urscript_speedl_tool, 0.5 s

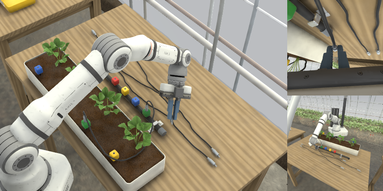R 120 1178 883, -11 69 -71, 96 27 12, 10. Base. Camera 1252, 1 77 64, 100 -1 0

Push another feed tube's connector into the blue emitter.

speedl(in_tool([-0.002, -0.038, -0.085, 0.17, 0.49, -0.45]), a=5)
rq_move(254)
set_base([0.000, 0.000, 0.000])
